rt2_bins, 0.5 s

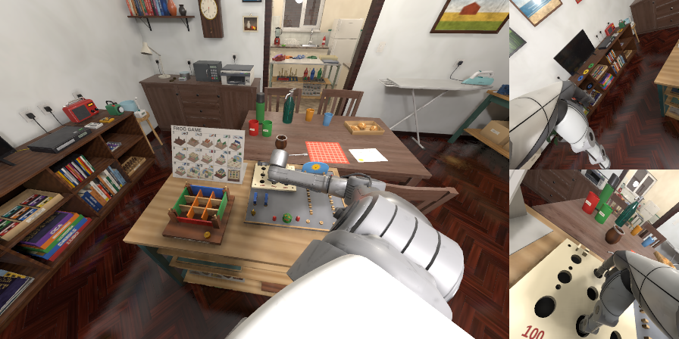R 558 -605 46, 0 0 -100, 62 -79 0, 62, tips 10 -3 133, 16 104 136, 6 47 80, -10 44 72. L 353 418 492, -1 0 -100, -97 -26 1, 104, tips 9 10 133, 25 -112 135, 6 -113 135, -11 -113 131. Base. Head -42 42. Camera 115 -56 719, 55 -50 -67, -67 -74 0

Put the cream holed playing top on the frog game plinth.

0 128 128 121 128 128 128 112 129 132 128 128 126 127 128 128 128 128 128 128 128 128 128 128 128 128 0 128 128 128 128 128 128 128 128 128 128 128 128 128 128 128 128 128
